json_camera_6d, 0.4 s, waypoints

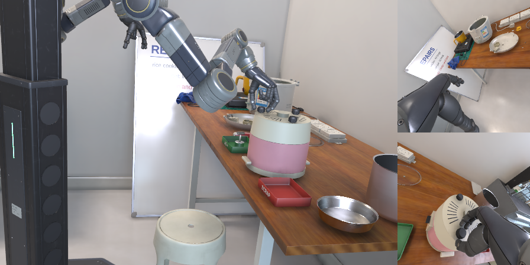R 213 -87 1260, -8 95 29, 97 14 -19, 31, tips 15 24 124, 23 70 125, 6 70 125, -10 40 66, -21 39 60. L -274 -371 1594, -9 96 28, -55 18 -81, 96, tips 15 12 123, 23 -106 124, 6 -106 125, -10 -40 66, -21 -39 60. Base. Camera 460, 9 -96 -28
{"right": {"position": [0.213, -0.087, 1.260], "rotation": [0.224, -0.262, 0.939, 0.971, 0.144, -0.191], "gripper": 0.031, "thumb": [0.015, 0.024, 0.124], "index": [0.023, 0.070, 0.125], "middle": [0.006, 0.070, 0.125], "ring": [-0.010, 0.040, 0.066], "little": [-0.021, 0.039, 0.060]}, "left": {"position": [-0.274, -0.371, 1.594], "rotation": [0.830, 0.225, -0.511, -0.551, 0.182, -0.814], "gripper": 0.096, "thumb": [0.015, 0.012, 0.123], "index": [0.023, -0.106, 0.124], "middle": [0.006, -0.106, 0.125], "ring": [-0.010, -0.040, 0.066], "little": [-0.021, -0.039, 0.060]}, "base": [0.000, 0.000, 0.000]}

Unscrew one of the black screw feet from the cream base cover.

{"right": {"position": [0.211, -0.085, 1.260], "rotation": [0.290, -0.242, 0.926, 0.953, 0.161, -0.257], "gripper": 0.032, "thumb": [0.014, 0.024, 0.124], "index": [0.023, 0.070, 0.125], "middle": [0.006, 0.071, 0.126], "ring": [-0.010, 0.040, 0.065], "little": [-0.021, 0.039, 0.060]}, "left": {"position": [-0.274, -0.371, 1.593], "rotation": [0.830, 0.225, -0.511, -0.551, 0.184, -0.814], "gripper": 0.096, "thumb": [0.015, 0.012, 0.123], "index": [0.023, -0.106, 0.124], "middle": [0.006, -0.106, 0.125], "ring": [-0.010, -0.041, 0.066], "little": [-0.021, -0.039, 0.060]}, "base": [0.000, 0.000, 0.000]}
